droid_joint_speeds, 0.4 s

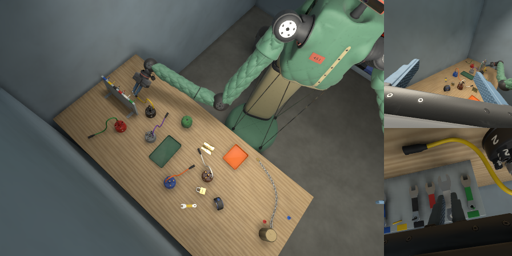R joints 30 15 93 89 20 -87 -74, 419 -971 916, 74 -30 -61, 37 93 0, 13. L joints 41 39 -14 98 114 -64 130, 842 262 1396, 28 -96 -7, -96 -27 -6, 110. Torso joints 882. Camera 1075 -486 2239, -38 -4 -93, -30 95 8

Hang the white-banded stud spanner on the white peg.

[0.00, -0.01, 0.00, 0.01, 0.00, 0.00, 0.00, 1.00, 0.00, 0.00, 0.00, 0.00, 0.00, 0.00, 0.00, 0.00, 0.000]
